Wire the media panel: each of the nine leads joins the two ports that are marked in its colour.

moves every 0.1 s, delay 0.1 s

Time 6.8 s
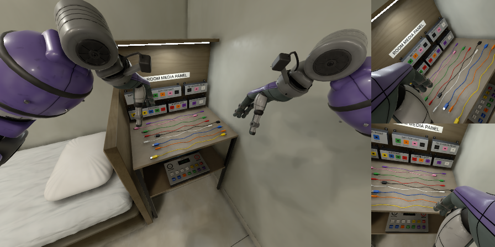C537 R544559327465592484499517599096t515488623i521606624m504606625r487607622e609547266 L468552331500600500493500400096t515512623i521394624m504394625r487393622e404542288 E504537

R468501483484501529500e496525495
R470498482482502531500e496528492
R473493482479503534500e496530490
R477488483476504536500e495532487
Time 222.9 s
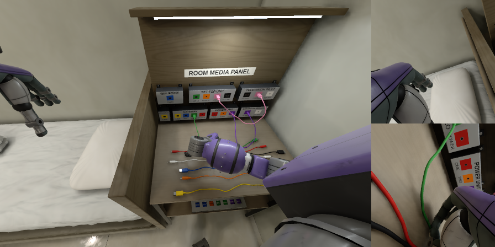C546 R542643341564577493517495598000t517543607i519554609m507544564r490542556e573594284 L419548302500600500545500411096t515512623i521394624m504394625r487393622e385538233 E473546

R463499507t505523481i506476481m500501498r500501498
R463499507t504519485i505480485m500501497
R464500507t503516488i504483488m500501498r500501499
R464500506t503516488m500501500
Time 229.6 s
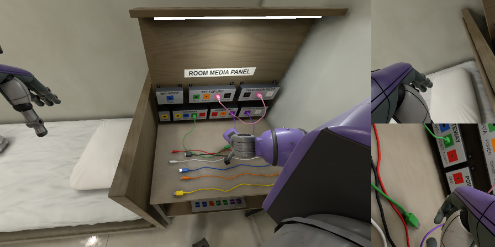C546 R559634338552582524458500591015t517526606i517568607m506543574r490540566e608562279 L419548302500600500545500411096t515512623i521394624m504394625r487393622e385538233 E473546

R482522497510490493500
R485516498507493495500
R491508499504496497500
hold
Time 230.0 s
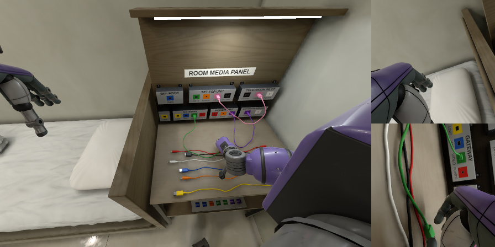C546 R553641338555575537448495586015t517526606i517568607m506543574r490540566e604572275 L419548302500600500545500411096t515512623i521394624m504394625r487393622e385538233 E473546

R500500500
hold
hold
hold
R506498510500501500500
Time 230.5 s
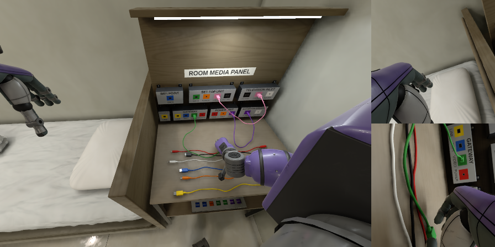C546 R553641338555574538448495585015t517526606i517568607m506543574r490540566e604574274 L419548302500600500545500411096t515512623i521394624m504394625r487393622e385538233 E473546

R511497519
R510502516500501499500
R504508507
R500509500
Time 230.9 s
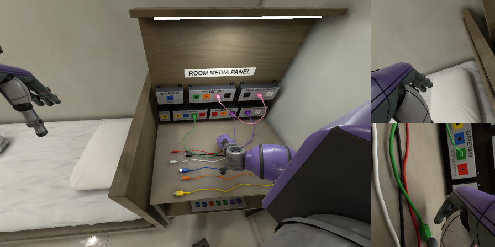C546 R556642343556574538449495586015t517526606i517568607m506543574r490540566e603573275 L419548302500600500545500411096t515512623i521394624m504394625r487393622e385538232 E473546

R499505500
R496502504
R493501509
R492500511
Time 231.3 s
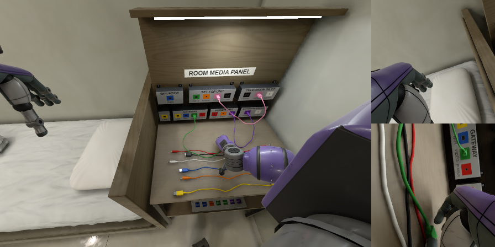C546 R555643345556574538449495586015t517526606i517568607m506543574r490540566e602575276 L419548302500600500545500411096t515512623i521394624m504394625r487393622e385538233 E473546

R494501508
R497503504
R500506499
hold
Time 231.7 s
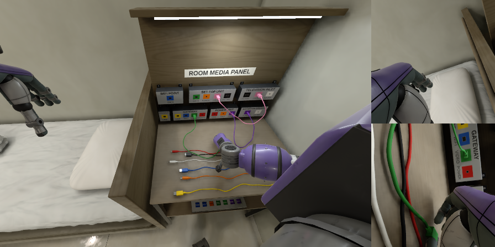C546 R553644347556574538449495586015t517526606i517568607m506543574r490540566e600577276 L419548302500600500545500411096t515512623i521394624m504394625r487393622e385538233 E473546

R501502499
hold
hold
R501501499501495500500t501499501
R501501498501489501500
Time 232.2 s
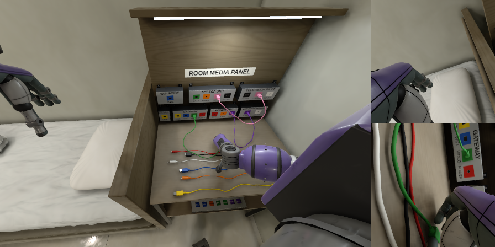C546 R553645347556574538448495586014t517527606i517568607m506543574r490540566e600577276 L419548302500600500545500411096t515512623i521394624m504394625r487393622e385538233 E473546

R502501497500486501500
R502501497500486500500
R502501498500491500500t501498501
Rt501498502
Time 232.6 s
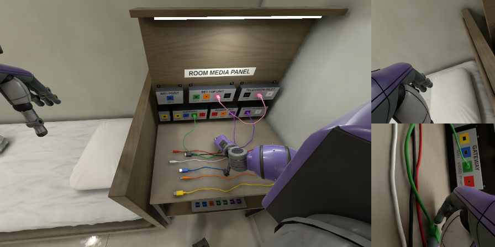C546 R553645346548574548434495575014t517527606i517568607m506543574r490540566e604571276 L419548302500600500545500411096t515512623i521394624m504394625r487393622e385538233 E473546

hold
Rt501497502
Rt501501501i500497500
Rt501504500i501495500
hold
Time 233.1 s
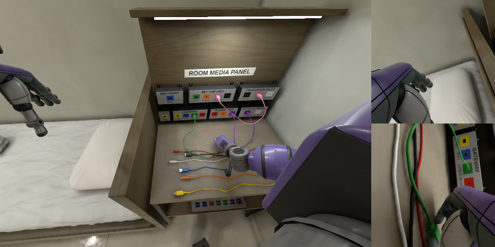C546 R554645346547574548433495574012t517528606i517566608m506543574r490540566e605570276 L419548302500600500545500411096t515512623i521394624m504394625r487393622e385538233 E473546

Ri501495500
Ri500495500
Rt501502500i500495500
Rt501503500i500495500
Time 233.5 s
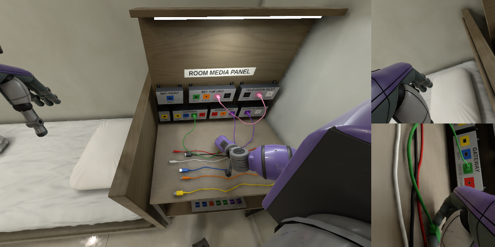C546 R554645346547574548433495574007t516530606i518560608m506543574r490540566e605570276 L419548302500600500545500411096t515512623i521394624m504394625r487393622e385538233 E473546

Rt501504500i500495500
Rt501502499i500497499
Rt502509496i502491495m500500498r500501498
R500502500t503515493i503486492m500500497r500500497
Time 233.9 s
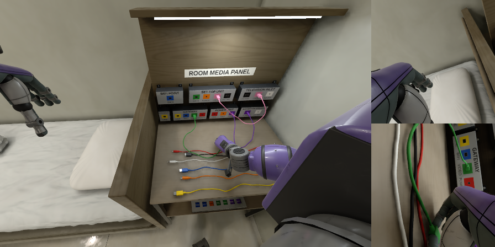C546 R554645346547574548433494574005t516531606i518559608m506543574r490540566e605570276 L419548302500600500545500411096t515512623i521394624m504394625r487393622e385538233 E473546

Rt502516492i503484491m500500497
Rm500500497r500500497
Rm500500497r500500497
Rt503516492m500500497
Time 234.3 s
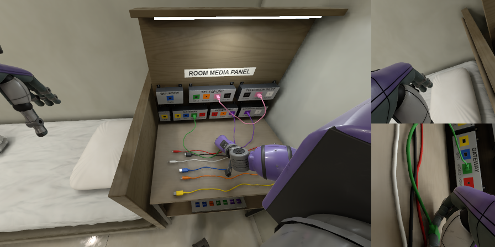C546 R554644346547574548433494574004t517533606i519559609m506543570r490540562e605570276 L419548302500600500545500411096t515512623i521394624m504394625r487393622e385538233 E473546

Ri502483490m500500497r500500497
hold
R499501500t503519489i503481487m500500497r500501497
R498492501t504527481i505474479m500500497
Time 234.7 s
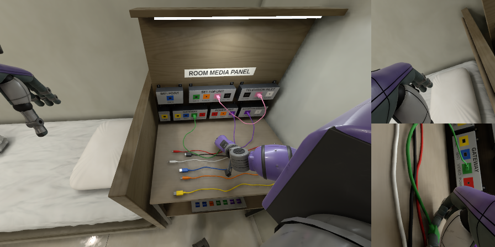C546 R554644346547574548433494574004t517533607i519559609m506543567r490540559e605570276 L419548302500600500545500411096t515512623i521394624m504394625r487393622e385538233 E473546

R495480504500499500500t504529479i506473477
R488467512501495500500t504528481i506473479m500501498r500501499e504480514
R480462518501490500500t503524485i505476483m500501498r500501498
R474462525500485501500t502520488i504479486m500501497
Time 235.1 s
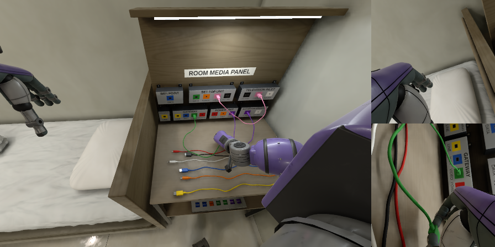C546 R550635349545573551430494571004t517533607i518559609m506544563r490542557e606566279 L419548302500600500545500411096t515512623i521394624m504394625r487393622e385538233 E473546

R471466527500482501500t502515491i503483489m500501498r500501498
R473470527501480501500t502516491r500501499
R476474523500480501500t503519488i504480486m500501501
R479475521500479501500t503522486i504478484m500500501r500501501
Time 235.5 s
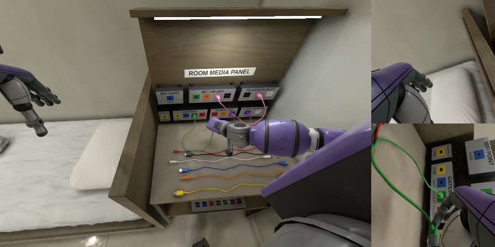C546 R538622360530573561414493551004t517533607i519559609m506545561r490543555e606559285 L419548302500600500545500411096t515512623i521394624m504394625r487393622e385538233 E473546

R480475518500479502500t504524484i505476481r500500501
R480473517501479502500t504527481i506474478
R478472515501480502500t504529479i507472476
R476471515500481501500
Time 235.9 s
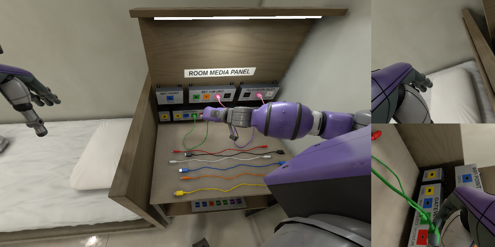C546 R528610368507573568403491520004t518533607i518559609m506545562r490543556e605550291 L419548302500600500545500411096t515512623i521394624m504394625r487393622e385538233 E473546

R474470515500482501500
R474473518500485501500
R476477520500487501500
R481483520500491501500t504526481i506473478
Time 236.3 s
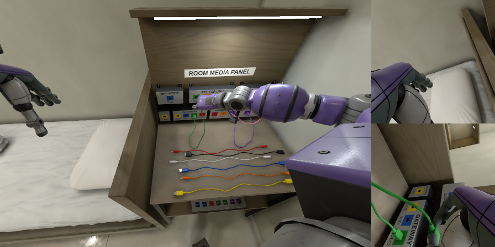C546 R517599376492573568401490499004t517533607i518559609m506545562r490543556e600547299 L419548302500600500545500411096t515512623i521394624m504394625r487393622e385538233 E473546

R488490519500495501500t505528479i507472476
R494497512
R498499505t504528479
Rt503525483i506475481r500500499
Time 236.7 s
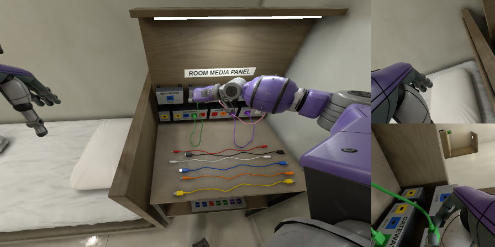C546 R513596381488573567401489494004t518533607i518559609m506545562r490543556e596549302 L419548302500600500545500411096t515512623i521394624m504394625r487393622e385538233 E473546

R501500500t502521486i505478484m500501498r500501498
Rt501517490i504482488
Rt500514491i503484490m500500499r500501500
Rm500499501r500500501
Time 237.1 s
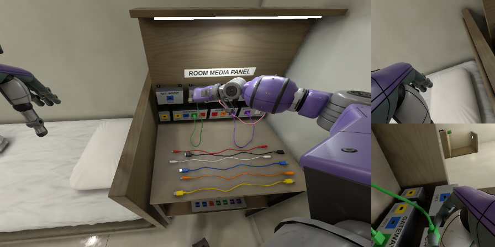C546 R514596381488573567401489494005t518533607i518559609m506546560r490544554e596549302 L419548302500600500545500411096t515512623i521394624m504394625r487393622e385538233 E473546

hold
hold
hold
hold
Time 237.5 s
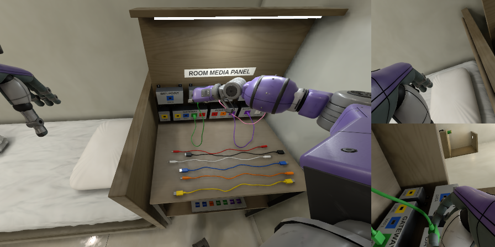C546 R514596381488573567401489495004t517533606i520559610m506545562r490544555e596549302 L419548302500600500545500411096t515512623i521394624m504394625r487393622e385538233 E473546

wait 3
Rt502514493m500500501
hold
R500500501500499501500
R500499503500498503500
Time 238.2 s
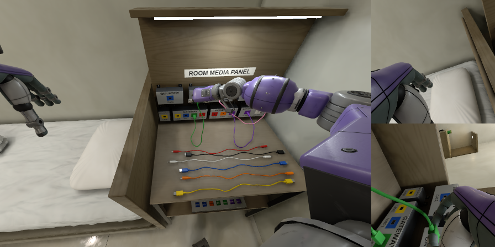C546 R514596381488573567401489494004t517533607i520559610m506545562r490544555e596549302 L419548302500600500545500411096t515512623i521394624m504394625r487393622e385538233 E473546

R500499504
R500499505
R500500505500500501500
R500500505
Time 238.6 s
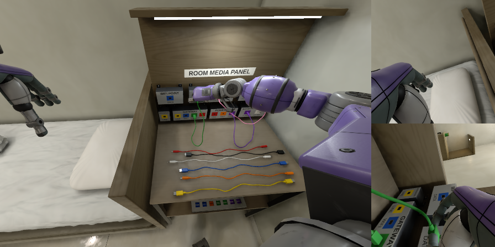C546 R514596383485573567401486493004t517533607i520559609m506545562r490544555e595549303 L419548302500600500545500411096t515512623i521394624m504394625r487393622e385538233 E473546

R500501504
R499500504
R499500504
Rt503516491i501483488
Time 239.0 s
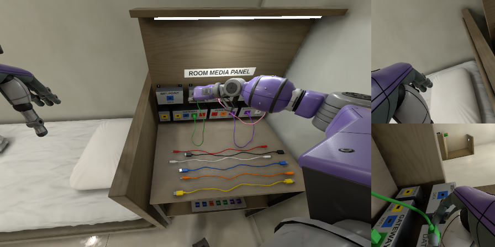C546 R513596384485573567401486493004t518533607i520559609m506545562r490544555e595550303 L419548302500600500545500411096t515512623i521394624m504394625r487393622e385538233 E473546

Rt503519489i502480486r500499501
Rt504522487i503478484
Rt504525484i505475481
Rt504528481i506473478
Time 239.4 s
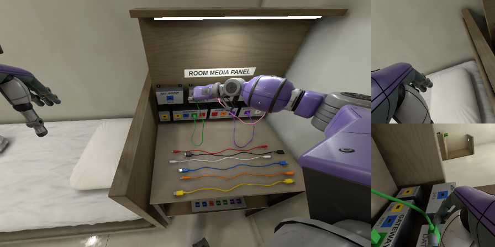C546 R513596384485573567401486493004t517533607i518559609m506545562r490543556e594550303 L419548302500600500545500411096t515512623i521394624m504394625r487393622e385538233 E473546

Rt505529479i507472476
hold
R501499503
R502499505
R502499506
R502499507
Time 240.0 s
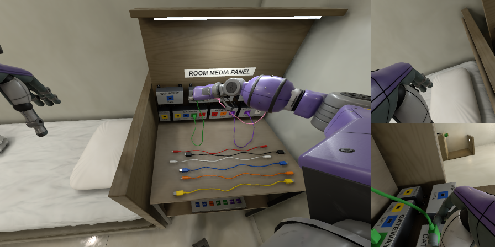C546 R513596384485573566401486492004t518533607i518560609m506545562r490543556e594550304 L419548302500600500545500411096t515512623i521394624m504394625r487393622e385538233 E473546

R502499509
R502499510
R501500508t503527481i507471475
R502500507
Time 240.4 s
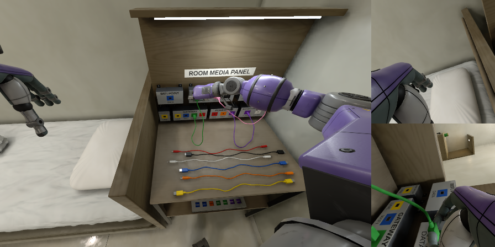C546 R514596386485573567401486492004t519534606i518561610m506545562r490543556e593551304 L419548302500600500545500411096t515512623i521394624m504394625r487393622e385538233 E473546

hold
hold
hold
R501500503t501517490i504479487
R501500501t500503499i500496499
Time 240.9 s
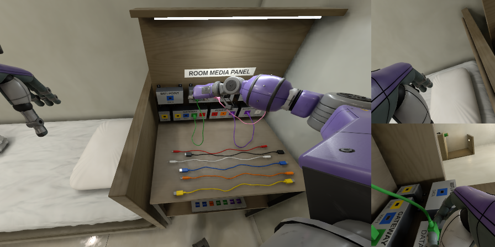C546 R514596387484573567401486492004t519534606i518560609m506545562r490543556e593551304 L419548302500600500545500411096t515512623i521394624m504394625r487393622e385538233 E473546

Rt500499500i500501500
R501501501t500498500i500502500
Rt500498500i500503500
Rt500497500i500502500
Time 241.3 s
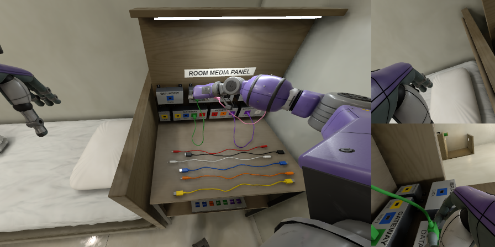C546 R514596387485573567401486493006t519533606i518562610m506545562r490543556e593551304 L419548302500600500545500411096t515512623i521394624m504394625r487393622e385538233 E473546

Rt499496500i499505499m500499503r500499503
Rt499497500i499503498m500498507r500498506
Rm500499508r500497507
Rt499500500i500499499m500499507r500499506
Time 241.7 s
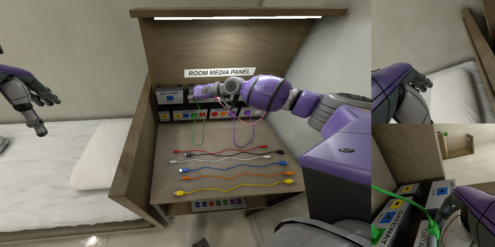C546 R514596387485573567401486493011t519529606i517566609m506544566r490542559e593551304 L419548302500600500545500411096t515512623i521394624m504394625r487393622e385538233 E473546

R500500498m500500505r500500504
R500500492
R501500485
R501500485r500500501
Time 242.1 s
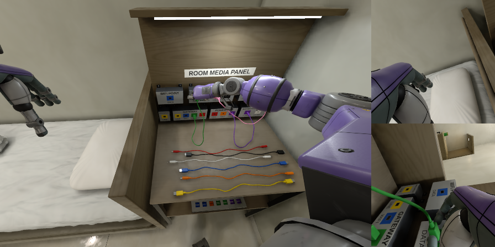C546 R514596384485573567401486493010t518529606i517565608m506543573r490541565e595550303 L419548302500600500545500411096t515512623i521394624m504394625r487393622e385538232 E473546

R501501489
R500501495m500500501
hold
hold
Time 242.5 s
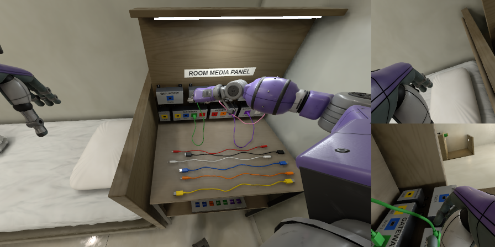C546 R514597381485573567401486493010t518529606i517565608m506543574r490541566e597549301 L419548302500600500545500411096t515512623i521394624m504394625r487393622e385538233 E473546

hold
Rt500505500i501495500
hold
Ri501495500
Ri500495500
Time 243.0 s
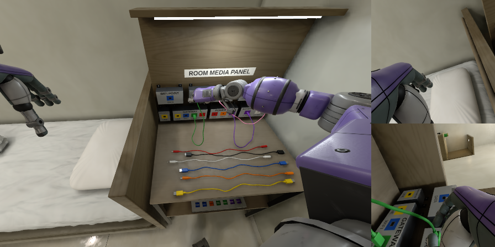C546 R514596381485573567401486493004t518533606i518561608m506543574r490541566e597549301 L419548302500600500545500411096t515512623i521394624m504394625r487393622e385538233 E473546

hold
Rt500501500
Rt500502500
Rt500499500
Rt500503498i501495497m500501499r500500499
Rt500501500i500499500m500501500r500499500
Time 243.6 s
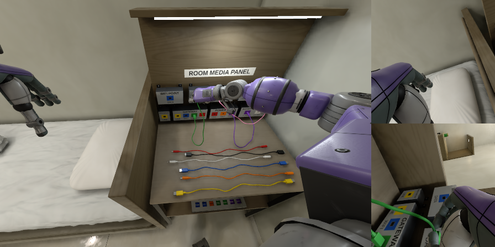C546 R514596381485573567401486493000t518535606i518557608m506543574r490541566e597549301 L419548302500600500545500411096t515512623i521394624m504394625r487393622e385538233 E473546

Rt500503499i500497499
Rt501507497i501493497m500500498r500500498
Rt500500501i500501501m500500501r500501500
Rt500500501i500502501r500500501
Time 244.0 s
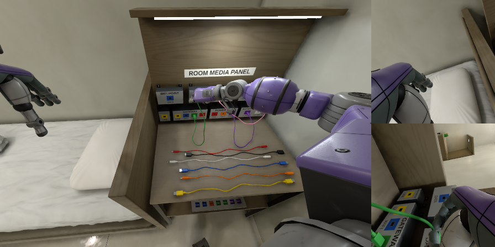C546 R514596381485573567401486493000t518537605i519555607m507544573r490540565e597549301 L419548302500600500545500411096t515512623i521394624m504394625r487393622e385538233 E473546

R500500501t500500501
R500500504i500502500
R499500505t500500501i500501500
R499499505
R499499505
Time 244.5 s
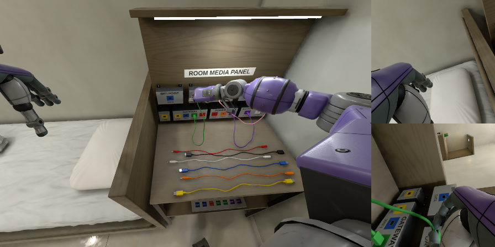C546 R514597382485573567401486493000t518537607i519557608m506544575r490540566e596549302 L419548302500600500545500411096t515512623i521394624m504394625r487393622e385538233 E473546

R499498506
R499498507t498500500i499500500
R500499506
Rt496499501i499500501
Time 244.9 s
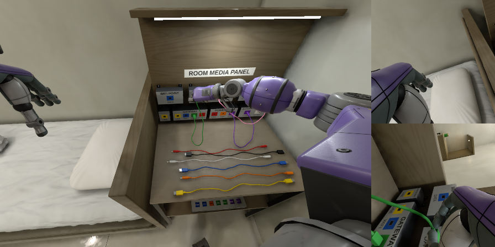C546 R513596383485573566401486493000t520538606i519557607m506544575r490540566e595550303 L419548302500600500545500411096t515512623i521394624m504394625r487393622e385538233 E473546

Rt497499501
Rt498502499i500497499m500500498r500500499
R501500506t499506497i501495498m500500497r500500497
R502500507t499507496i501494497m500500497
R502500508m500500497r500500497
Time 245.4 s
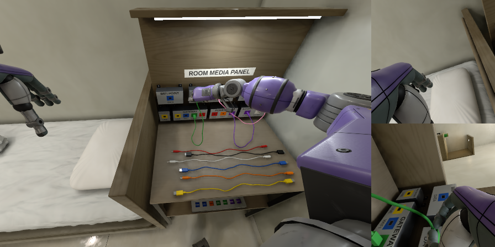C546 R513596383484573567401486492000t520538606i519557607m507544572r490540564e595550303 L419548302500600500545500411096t515512623i521394624m504394625r487393622e385538233 E473546

R502500510m500500497r500500497
R502500511t499508496i501493498m500500497r500500497
R502500513t499510495i501492497m500500497r500500497
R502500513501501500500t499511494i502491496m500500497r500501497
